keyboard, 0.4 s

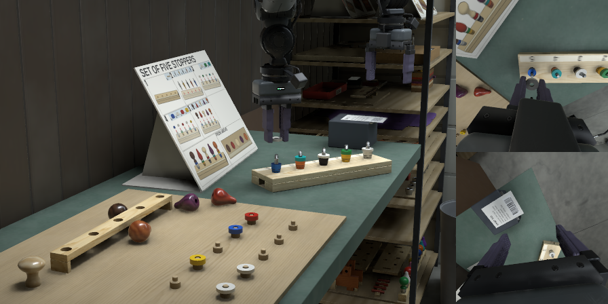R 413 238 1811, 0 100 0, 76 0 -65, 94. L 104 325 1504, 0 100 0, 96 0 29, 26. Base. Camera 439, 0 23 97, 100 1 0

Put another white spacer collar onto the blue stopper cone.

L> d1 f31 s2 x25
